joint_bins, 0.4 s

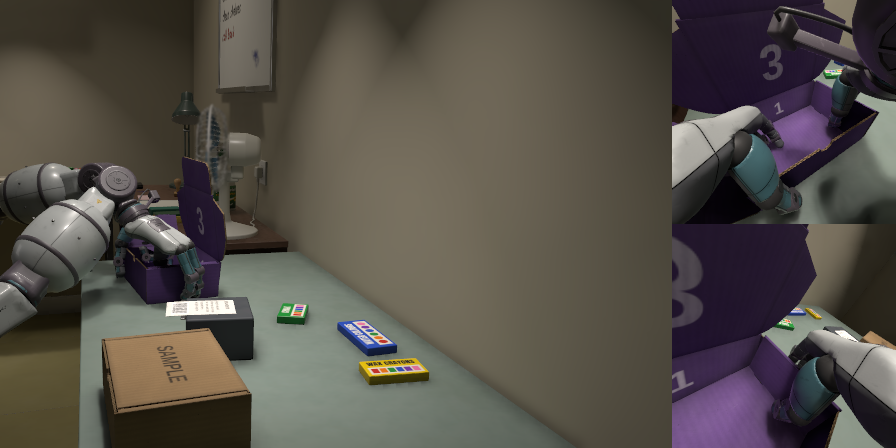R joints 38 1 -18 114 -42 -112 74, 647 -195 27, 17 -6 -98, 26 -96 10, 41, tips 21 28 154, 30 94 155, 6 86 154. L joints 60 32 -47 108 52 -68 33, 650 -16 26, -25 -32 -91, -89 45 9, 52, tips 21 -8 153, 24 -107 154, 8 -54 91. Torso joints 445. Base. Camera 10 -1364 416, 67 72 -18, 74 -67 4

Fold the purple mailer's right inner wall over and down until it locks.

131 136 124 133 135 133 109 76 129 129 127 128 124 128 128 128 128 128 128 128 128 128 128 128 109 128 128 128 128 128 128 128 128 128 128 128 128 128
